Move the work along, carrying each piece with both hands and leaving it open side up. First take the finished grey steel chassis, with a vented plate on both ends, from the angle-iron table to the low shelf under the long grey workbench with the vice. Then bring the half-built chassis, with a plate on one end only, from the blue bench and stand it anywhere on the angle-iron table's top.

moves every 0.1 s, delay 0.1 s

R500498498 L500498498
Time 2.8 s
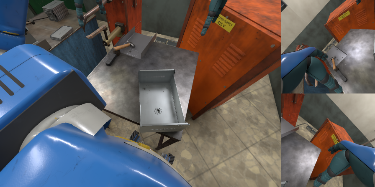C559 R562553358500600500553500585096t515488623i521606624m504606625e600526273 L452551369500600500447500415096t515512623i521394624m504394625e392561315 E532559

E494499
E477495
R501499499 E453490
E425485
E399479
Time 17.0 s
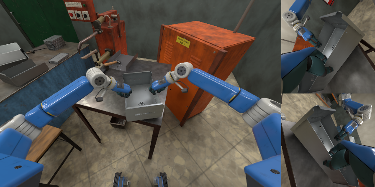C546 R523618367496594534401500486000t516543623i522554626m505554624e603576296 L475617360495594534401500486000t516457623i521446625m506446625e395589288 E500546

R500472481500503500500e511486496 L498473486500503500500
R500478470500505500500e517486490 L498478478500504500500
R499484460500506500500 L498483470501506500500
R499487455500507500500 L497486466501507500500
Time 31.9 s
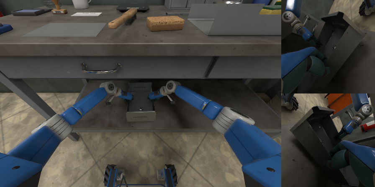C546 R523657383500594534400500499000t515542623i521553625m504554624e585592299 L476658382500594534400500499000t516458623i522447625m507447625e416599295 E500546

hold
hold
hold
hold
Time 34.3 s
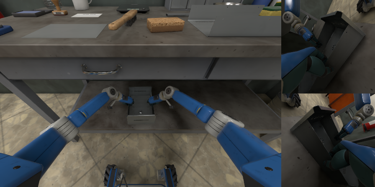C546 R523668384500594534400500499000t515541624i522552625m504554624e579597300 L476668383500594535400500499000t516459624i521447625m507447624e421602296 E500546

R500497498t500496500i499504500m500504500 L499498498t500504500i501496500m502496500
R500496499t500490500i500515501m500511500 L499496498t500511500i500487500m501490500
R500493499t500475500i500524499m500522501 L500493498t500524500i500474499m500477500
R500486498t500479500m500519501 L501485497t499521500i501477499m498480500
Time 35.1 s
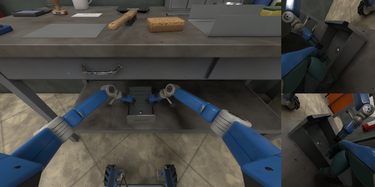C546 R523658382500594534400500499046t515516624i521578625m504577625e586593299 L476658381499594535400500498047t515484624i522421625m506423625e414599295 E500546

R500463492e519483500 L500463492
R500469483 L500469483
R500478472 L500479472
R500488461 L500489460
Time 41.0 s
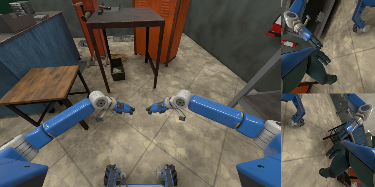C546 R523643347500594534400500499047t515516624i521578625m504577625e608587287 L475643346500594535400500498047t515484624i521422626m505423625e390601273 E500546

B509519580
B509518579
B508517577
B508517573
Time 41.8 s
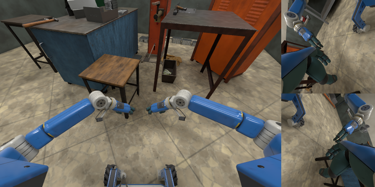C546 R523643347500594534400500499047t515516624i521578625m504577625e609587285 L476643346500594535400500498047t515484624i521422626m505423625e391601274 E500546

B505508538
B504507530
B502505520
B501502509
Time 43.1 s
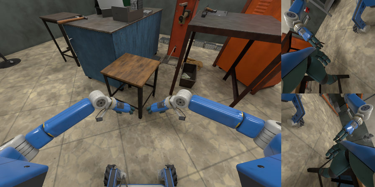C546 R523642347500594534400500499047t515516624i521578625m504577625e611588283 L476642346500594535400500498047t515484624i521422626m505423625e393601276 E500546

R500480499e499481500 L500480499e501481500
R500475500e500477501 L500476500e500478501
R500471500e500476501 L500471500e500476502
R500472499e500476501 L500472499e500476501
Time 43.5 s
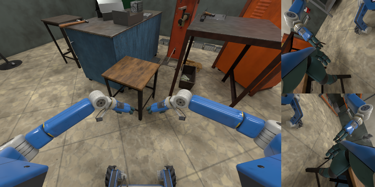C546 R523642347500594534400500499047t515516624i521578625m504577625e611587283 L476641346500594535400500498047t515484624i521422626m505423625e392600276 E500546

R500473499e500476501 L500473499e500476501
R500476500e500477501 L500476500e500477500
R499476500e499478501 L500476500e500478500
R499478499e499479500 L500478500e501479500
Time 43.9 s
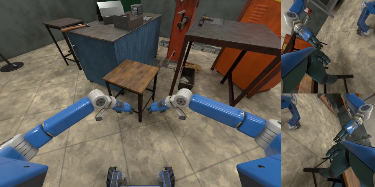C546 R523641347500594534400500499047t515516624i521578625m504577625e611586283 L476641346500594535400500498047t515484624i521422626m505423625e392600276 E500546

R500477499e499479500 L500477499e500478500
R500476500e500478500 L500476499e500478500
R500477500e499478501 L500477499e500478500
R500477499e500478501 L500477500e500478500
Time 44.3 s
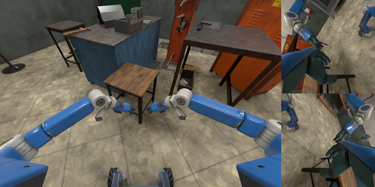C546 R523641347500594534400500499047t515516624i521578625m504577625e611587283 L476641346500594535400500498047t515484624i521422626m505423625e392600276 E500546

R500477499e500479500 L500478500e500479500
R500477500e499479500 L500478500e501479500
R500477500e499479500 L500477499e501478500
R500477499e499478500 L500476499e500478500
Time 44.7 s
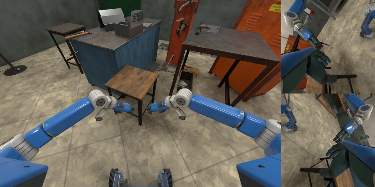C546 R523641347500594534400500499047t515516624i521578625m504577625e611587283 L476641346500594535400500498047t515484624i521422626m505423625e392600276 E500546

R500476499e500478500 L500476499e500477500
R500476499e500477501 L500476499e500477501
R500477499e500478501 L500476500e500478500
R500477499e499479501 L500477500e501479500
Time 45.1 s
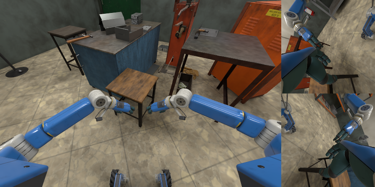C546 R523641347500594534400500499047t515516624i521578625m504577625e611586283 L476641346500594535400500498047t515484624i521422626m505423625e392600276 E500546

R500477500e499479500 L500477499e501478500
R500475500e499477501 L500476499e500477500
R500476499e500477501 L500476499e500477500
R500479499e499479500 L500479499e501479500
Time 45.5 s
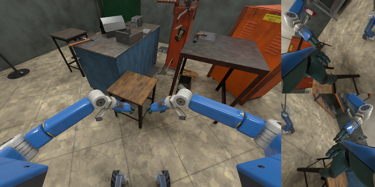C546 R523641347500594534400500499047t515516624i521578625m504577625e611588283 L476641346500594535400500498047t515484624i521422626m505423625e392601276 E500546

R500484499e498481500 L500483499e501480499
R500488499e498487500 L500488500e501486499
hold
hold
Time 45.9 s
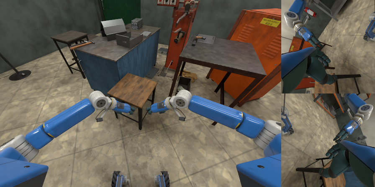C546 R523643347500594534400500499047t515516624i521578625m504577625e611588283 L476643346500594535400500498047t515484624i521422626m505423625e393601276 E500546

R500498500 L500498499
hold
hold
hold
R503495502501500500500 L503495503501500500500
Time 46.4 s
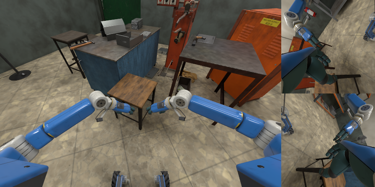C546 R523643347500594534400500499047t515516624i521578625m504577625e611587283 L476643346500594535400500498047t515484624i521422626m505423625e393601276 E500546

R507491506 L507491507
R513485511503501500500 L513485512502501500500
R518480516504501500500 L518480517504501500500
R524474522505501500500 L523474524505501500500
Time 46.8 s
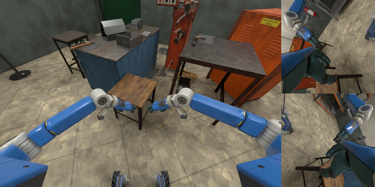C546 R525640349500593536400500500047t515516624i521578625m504577625e612586283 L478640349500593536400500499047t515484624i521422626m505423625e395600279 E500546

R528469526505501500500 L528470529506502500500
R532466529506502499500 L531466532506502500500
R533465530507502500500 L533464533507502499500
R534464531507502500500 L533463534507502499500
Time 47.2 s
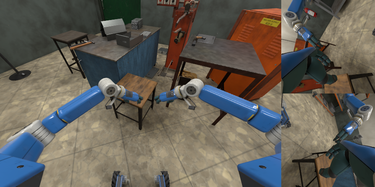C546 R538627361501590544400501502047t515516624i521578625m504577625e617577282 L491627362501590544400500502047t515484624i521422626m505423625e407595294 E500546

R534464531507502500500 L533464534507502500500
R533464531507502499500 L533464534507502500500
R533464531507502499500 L533464534507502500500
R532464530507502500500 L532464533507502499500
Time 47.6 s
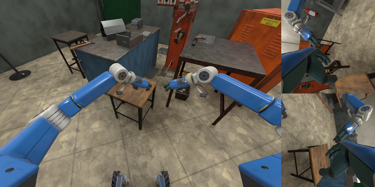C546 R552613375503585552400500504047t515516624i521578625m504577625e618571282 L504613377503586552400500505047t515484624i521422626m505423625e420587306 E500546

R533464531507502500500 L532464533507501499500
R532465530506502499500 L531465532507501499500
R530467528506502499500 L530466531507502500500
R525471524506502499500 L525471526506502500500
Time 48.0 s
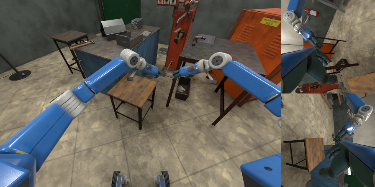C546 R565599388504581559400500507047t515516624i521578625m504577625e617567285 L518599391504581559400500507047t515484624i521422626m505423625e435577314 E500546

R521476520505501500500 L520475521505501500500
R514482514504501500500 L513483515504500500500
R508488508 L509488509
R503493503 L504493504
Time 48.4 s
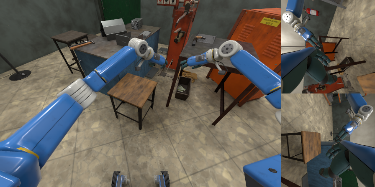C546 R573591395505577564400500508047t515516624i521578625m504577625e615565288 L525591400505577564400499508047t515484624i521422626m505423625e444570316 E500546

L501496500501501499500
hold
L498499499
hold
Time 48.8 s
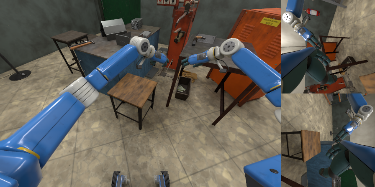C546 R574590396505577564400500509047t515516624i521578625m504577625e615565288 L526590400506576564400500509047t515484624i521422626m505423625e445569316 E500546

hold
hold
R498498499 L498498498
hold
hold
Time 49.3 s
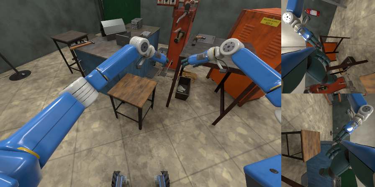C546 R574590396505577564400500509047t515516624i521578625m504577625e615565288 L526590400506576564400500509047t515484624i521422626m505423625e444569316 E500546

hold
hold
B502502500
B504506500
B508510500
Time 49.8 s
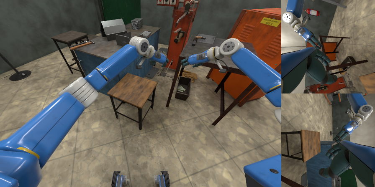C546 R573590396505577564400499509047t515516624i521578625m504577625e614565288 L526589400506576564400500509047t515484624i521422626m505423625e443570317 E500546

L496499500 B511514500
B514519500
B517523500
B520527500
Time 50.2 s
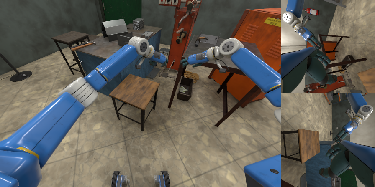C546 R573590396505577564400500509047t515516624i521578625m504577625e614565289 L525590400506576564400500509047t515484624i521422626m505423625e443570317 E500546

B523530500
B526533501
B528537501
B530540500
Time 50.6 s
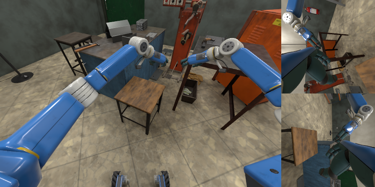C546 R573590396505577564400500509047t515516624i521578625m504577625e614565288 L525590400506576564400500509047t515484624i521422626m505423625e443570316 E500546

B533543500
B535546500
B537549500
B538551500
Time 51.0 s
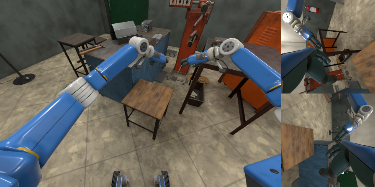C546 R573590396505577564400500509047t515516624i521578625m504577625e614565288 L525590400506576564400500509047t515484624i521422626m505423625e443570316 E500546

B540552500
B542554501
B542556501
B543558500
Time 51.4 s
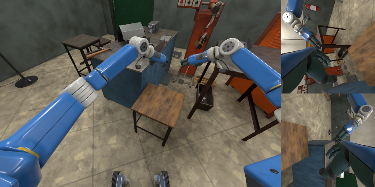C546 R573590396505577564400500509047t515516624i521578625m504577625e615565288 L526590400506576564400500509047t515484624i521422626m505423625e443570316 E500546

B545559500
B545559500
B545560500
B544559501
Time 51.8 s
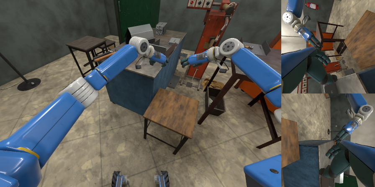C546 R573590396505577564400500509047t515516624i521578625m504577625e618565286 L526590400506576564400500509047t515484624i521422626m505423625e447570314 E500546

B544558501
B545558500
B543556500
B542555500
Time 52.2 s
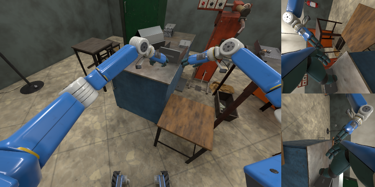C546 R574590396506577564400500509047t515516624i521578625m504577625e616565288 L526590400506577564400500509047t515484624i521422626m505423625e444569316 E500546

B541554500
B540553501
B538550501
B536547500
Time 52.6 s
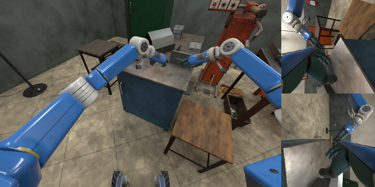C546 R574590396506577564400500509047t515516624i521578625m504577625e616565288 L526590400506577564400500509047t515484624i521422626m505423625e445569316 E500546

B534545500
B532542500
B530539500
B527536500
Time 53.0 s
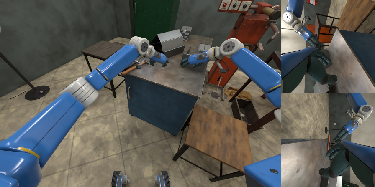C546 R574590396506577564400500509047t515516624i521578625m504577625e616565288 L526590400506576564400500509047t515484624i521422626m505423625e445569316 E500546

B524533500
B522529501
B519525501
B516521500
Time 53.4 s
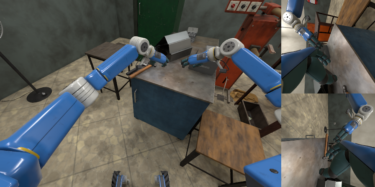C546 R574590396506577564400500509047t515516624i521578625m504577625e617565287 L526590400506576564400500509047t515484624i521422626m505423625e446569315 E500546

B513517500
B510513500
B507508500
B503504500
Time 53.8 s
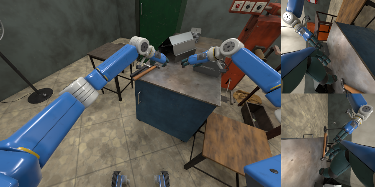C546 R574590396506577564400500509047t515516624i521578625m504577625e616565288 L526590400506576564400500509047t515484624i521422626m505423625e445569316 E500546

B503502498
B509502493
B519502486
B530504479
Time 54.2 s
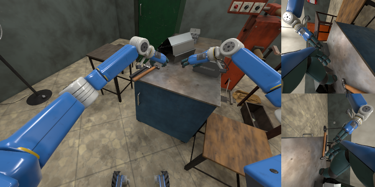C546 R574589397505576564400500509047t515516624i521578625m504577625e615565289 L526589401506576565400500509047t515484624i521422626m505423625e444570318 E500546

B539505472
B547506465
R499498500 B554506460
B559506457
